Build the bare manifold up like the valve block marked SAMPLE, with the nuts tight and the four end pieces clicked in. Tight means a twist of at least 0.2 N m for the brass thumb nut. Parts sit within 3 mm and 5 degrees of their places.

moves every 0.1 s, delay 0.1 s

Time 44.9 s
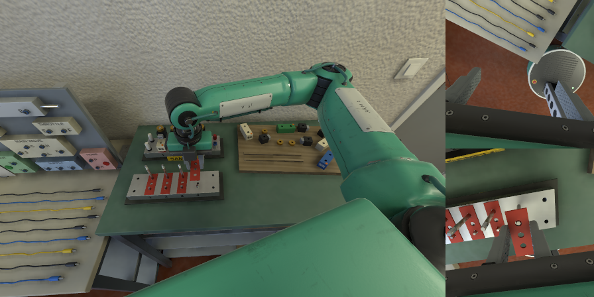C549 R476611330500600500600500506029e566559356 L365569270500600500594500534110e346539182 E480549

hold
R502508499500501500500
R501517499
R501525499
R501528499
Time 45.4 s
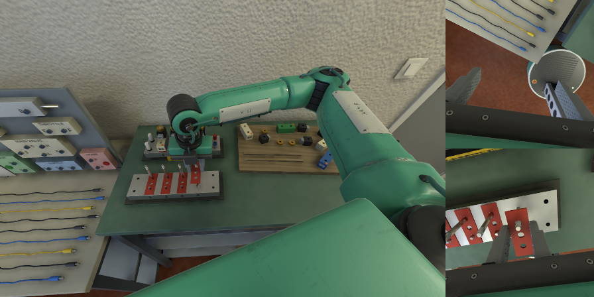C549 R476617330500600500600500505029e566561356 L365569270500600500594500534110e346539182 E480549

R501525499
R501520498
R501515498
R501511498
R501506498
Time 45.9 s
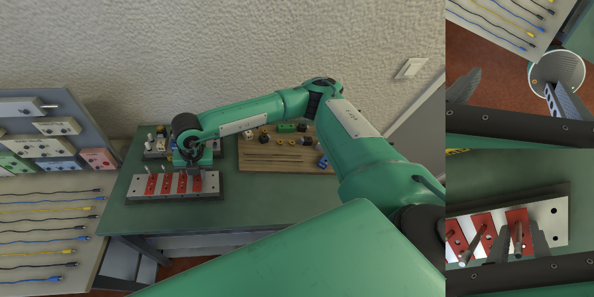C549 R476628329500600500600500505029e565568356 L365569270500600500594500534110e346539182 E480549

R502502498500500500510
hold
R501499499
hold
hold
hold
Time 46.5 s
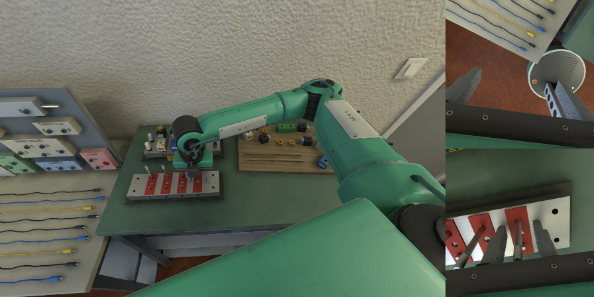C549 R476630329500600500600500505039e565569356 L365569270500600500594500534110e346539182 E480549

R501489500
R502476500
R503461502
R505451504500500500505
R509446509
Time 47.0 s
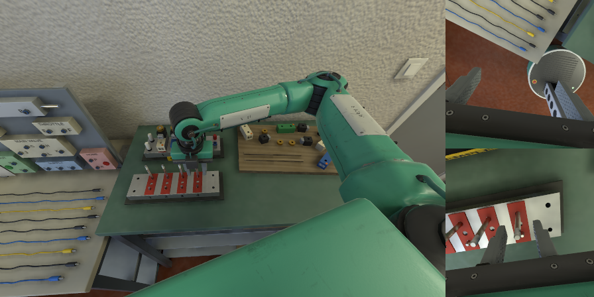C549 R477617330500600500600500505040e566564356 L365569270500600500594500534110e346539182 E480549

R514448516500499500500e517471498
R520464524500497500500e524480496
R524482530500496500500e527491494
R530499538500495500500
R534508544500494500500
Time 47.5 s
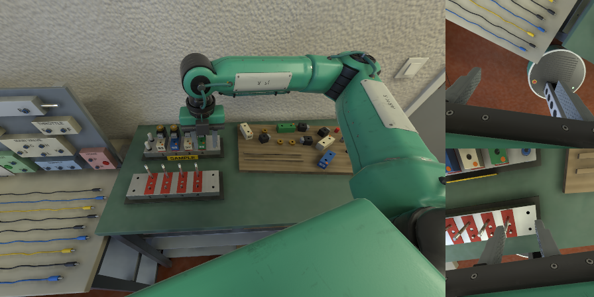C549 R486597342499600500599501510044e577551355 L365568270500600500594500534110e346537182 E480549

R538512547500494499500
R539513549500494499500
R539513550500493500500e530507489
R540513550500493500500e526504489
R540514550500493500500
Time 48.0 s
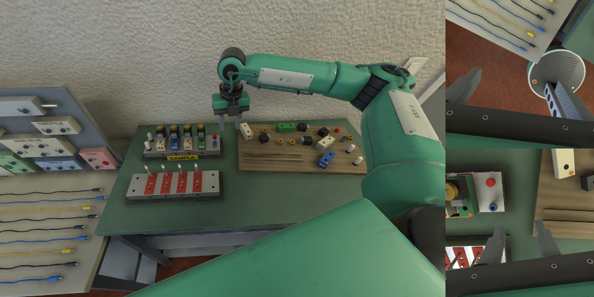C549 R506605369499600499597501522044e596557349 L365569270500600500594500534110e346539182 E480549

R538517548500494500500
R532524541501496500500
R524532531
R515532519
R506526507
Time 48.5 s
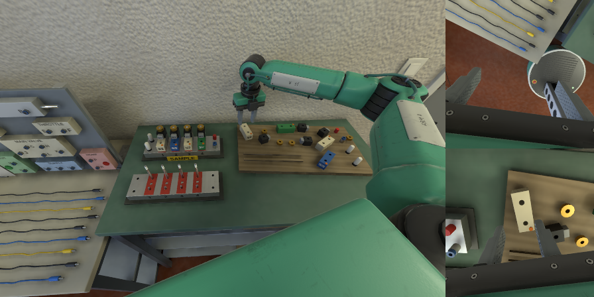C549 R523618391499600499596501529044e604562344 L365569270500600500594500534110e345539182 E480549

R501515501
hold
R500499499500500500500
hold
R501500499
R501507499
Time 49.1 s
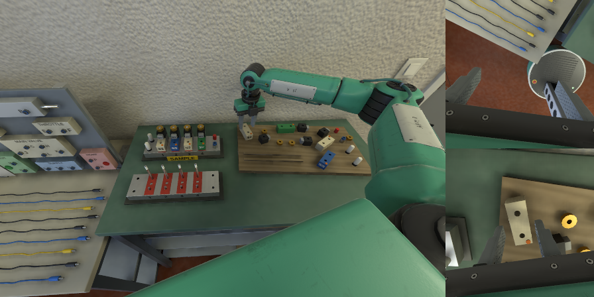C549 R524624392500600500596500530044e604565344 L365569270500600500594500534110e345539182 E480549

R501515499500499500500
R501518499
R501516499
hold
R500502498
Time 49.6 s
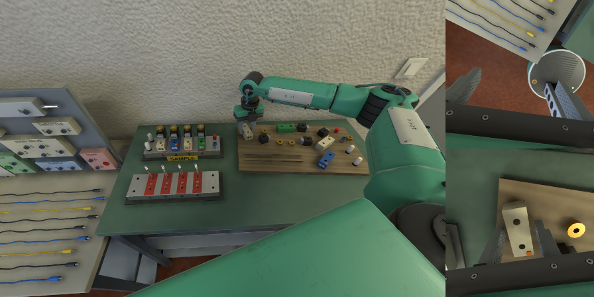C549 R524632392500600499595500530044e604567344 L365569270500600500594500534110e345539182 E480549

hold
R501500499501500500460
R501499500501500500460
R501499500500500500467
hold
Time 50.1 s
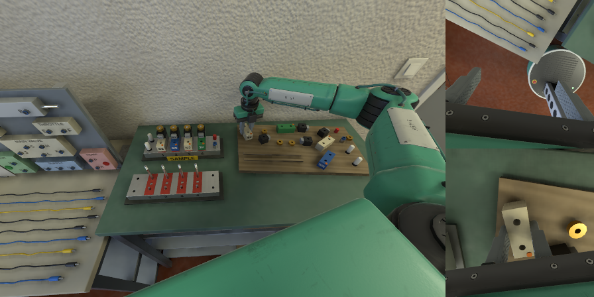C549 R524632392500600500595500530030e604568344 L365569270500600500594500534110e345539182 E480549

hold
hold
R501490499
R500478498
R495465495e497485503
R488456490e493482505
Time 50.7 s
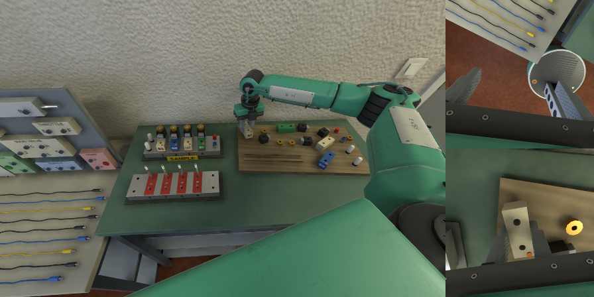C549 R524628391500600500595500531029e604566344 L365569270500600500594500534110e345539182 E480549

R477454482500501500500e487482508
R468459474500502500500
R460468468500503500500
R456476465500504500500
R453486463500505500500
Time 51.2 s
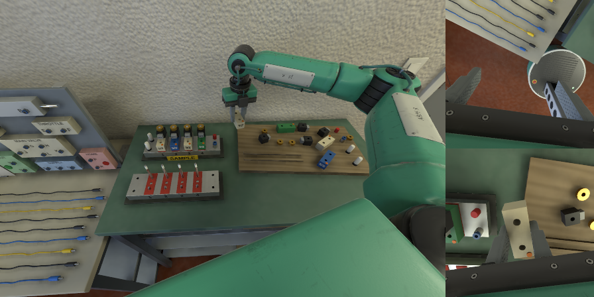C549 R510606381500600500596500528029e597557348 L365569270500600500594500534110e345538182 E480549

R452491462500505500500
R452493461500505501500
R452494462500505501500e456496511
R452495462500505501500e454493509
R452495461500505501500
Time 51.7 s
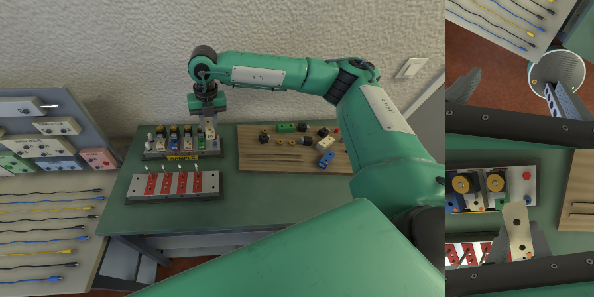C549 R486602363500600500598500519029e576555355 L365569270500600500594500534110e345538182 E480549

R453495461499505500500
R452494462499505501500
R452496462500505501500
R453498462500504501500
R456502464500503501500
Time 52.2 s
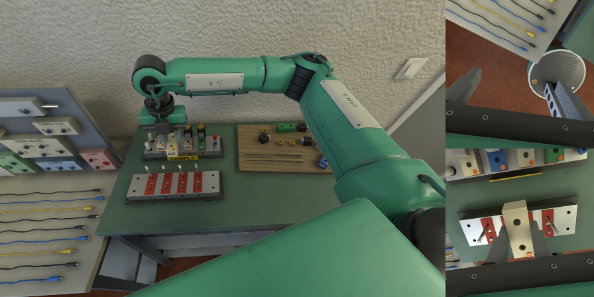C549 R456600340500600500600500509029e548553356 L365569270500600500594500534110e346538182 E480549

R461506469
R473510478
R485513486
R494509494
R500502498
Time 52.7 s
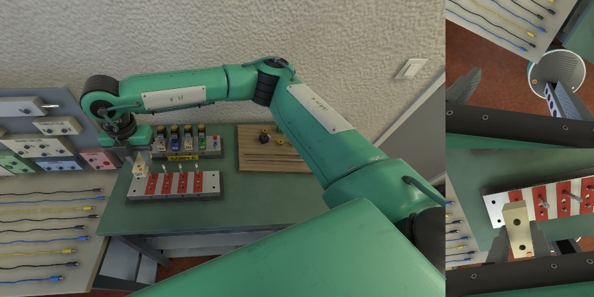C549 R439603326500600500600500506029e528554353 L366569270500600500594500534110e346538182 E480549

hold
hold
R501502499
R501506498
R501508498499499499500
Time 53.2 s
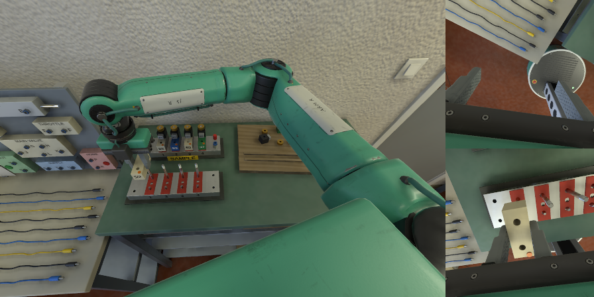C549 R438605325499600500600501506029e527555353 L366569270500600500594500534110e346538182 E480549

R501507499
R501504500500500500500
hold
hold
R502506499
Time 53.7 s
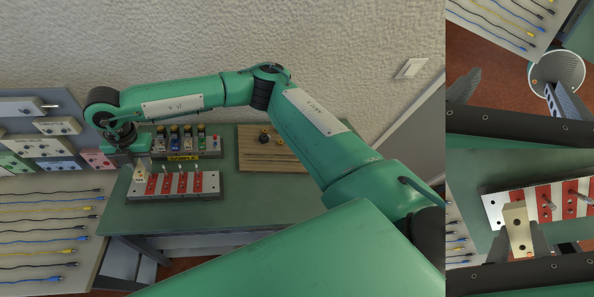C549 R438609325500600499600500507029e527557353 L366569270500600500594500534110e346538182 E480549

R502515499
R502523499
R501527499
R501525499500500501500
R501519499
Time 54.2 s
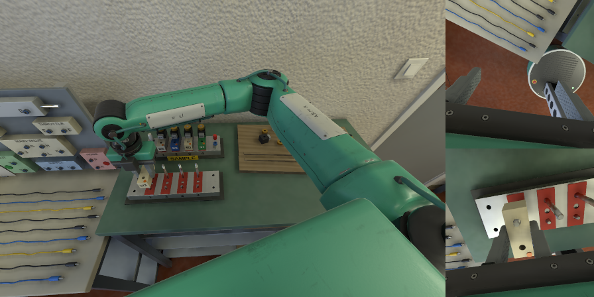C549 R438617325500600499600500507029e527562352 L366569270500600500594500534110e346538182 E480549

R502513499
R502509499
R501505499
R501502499500500500510
hold
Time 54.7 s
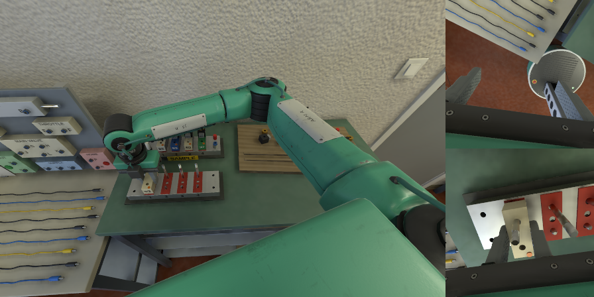C549 R438626325499600499600501507029e527566352 L366569270500600500594500534110e346538182 E480549

hold
hold
R501488499
R502476499
R504461500
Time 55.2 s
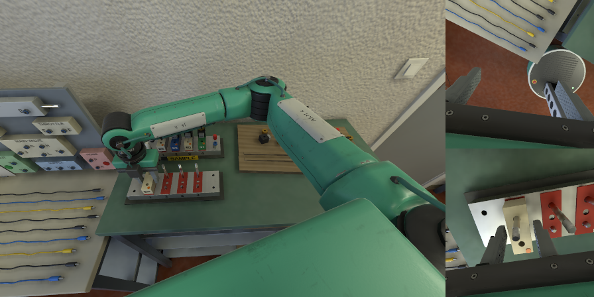C549 R438623325500600499600501507039e527565352 L366569270500600500594500534110e346538182 E480549

R507450501500501500505
R516448503
R526454504500501500500
R538471506500503500500
R547489507500506500500
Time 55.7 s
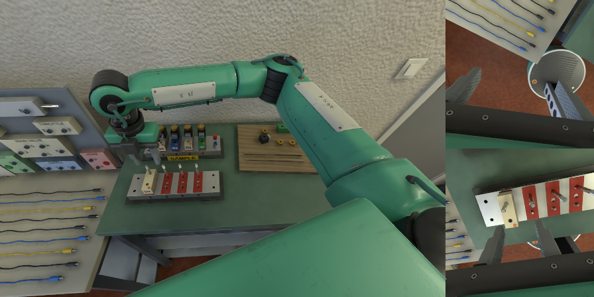C549 R446599326499600499600501505044e534553354 L366569270500600500594500534110e346538182 E480549

R556502509500508500500
R562507510500510499500
R566509511500512499500e565504499
R567510510500512499500e567504494
R566510510500511499500e568505489
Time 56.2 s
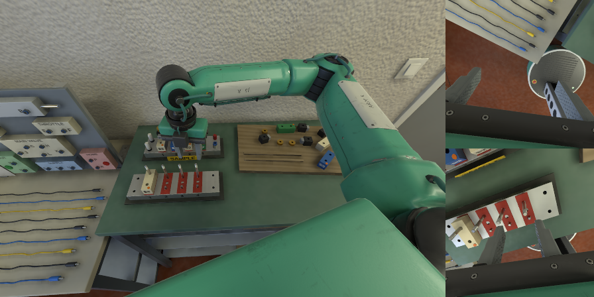C549 R477601332499600500599501487044e563553356 L365569270500600500594500534110e346539182 E480549

R566511510500511500500
R566511511500512500500
R566510510500512499500
R566510510500511499500
R566510510500511499500e565504458
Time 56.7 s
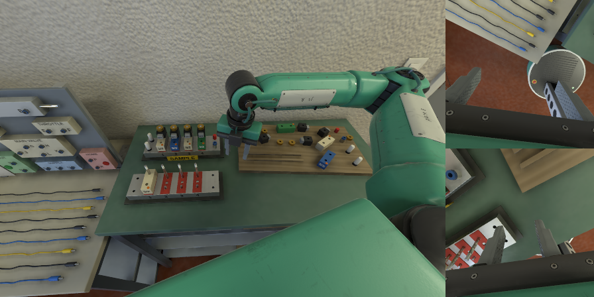C549 R512606338499600500594501467044e601557346 L365569270500600500594500534110e345538182 E480549

R566510510500511499500e560501453
R565509510500511499500e556500449
R564509510500512499500
R564509510500512499500
R564509510500511499500
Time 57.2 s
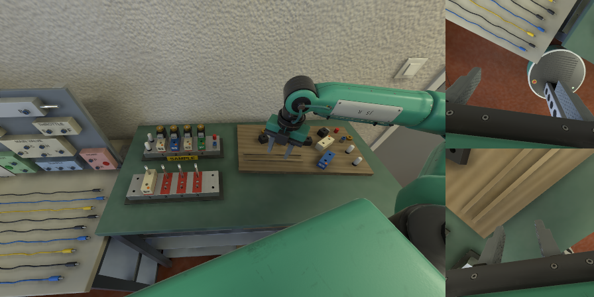C549 R543611343499600500586501449044e634558319 L365569270500600500594500534110e345539182 E480549

R564509511500511499500
R564509511500511500500
R564509510500510500500
R561510509500507499500
R554511509500504499500e511498469
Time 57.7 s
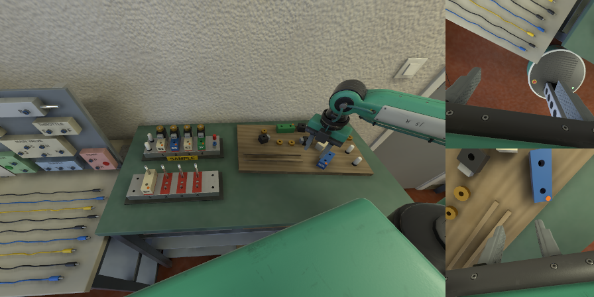C549 R578617350499600500574501433044e650557290 L365569270500600500594500534110e345538182 E480549

R540513507e506500479
R525514504e503500489
R512509501
hold
hold
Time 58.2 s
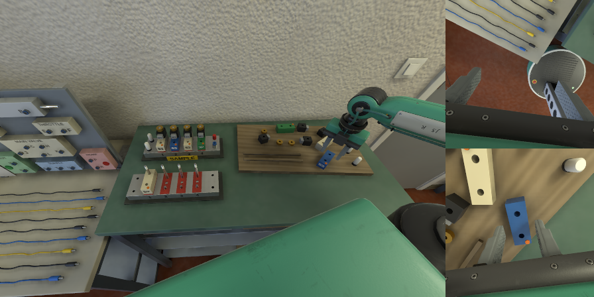C549 R598624353500600500572500430044e653556279 L365569270500600500594500534110e345538182 E480549

hold
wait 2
R499499499
R498499499
R499499499500501500500
hold
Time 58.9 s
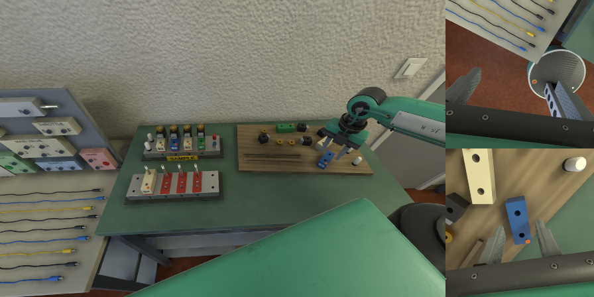C549 R597624353500600500572500430044e653556280 L365569270500600500594500534110e345538182 E480549

R500499499
hold
R500504499
R500513498
R500519498
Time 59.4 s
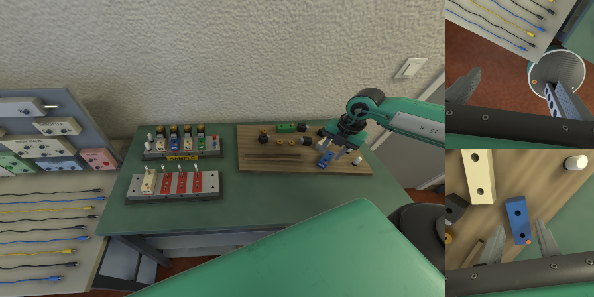C549 R597624353500600500571500430044e653556280 L365569270500600500594500534110e345538182 E480549

R500519499
R500513499
R500505499
hold
hold
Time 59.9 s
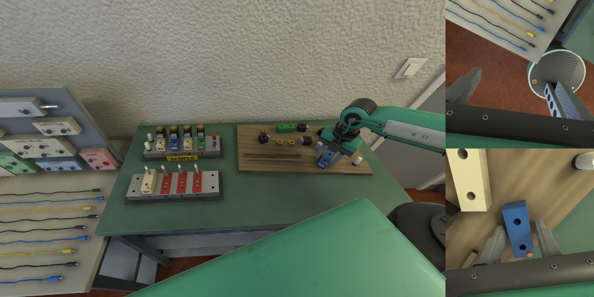C549 R597632353500600500571500430044e652556281 L365569270500600500594500534110e345538182 E480549

R500499499500500500460
R500499499500500500460
R500499499501500500464
hold
hold
hold
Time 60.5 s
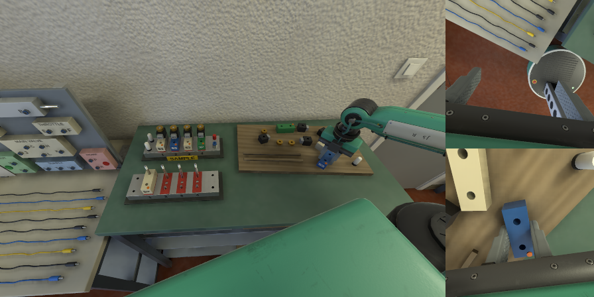C549 R597632353500600500571500430029e653556281 L365569270500600500594500534110e345538182 E480549

R497492499
R491485498
R478481495500499500500
R464481492500498500500
R451482490500495500500
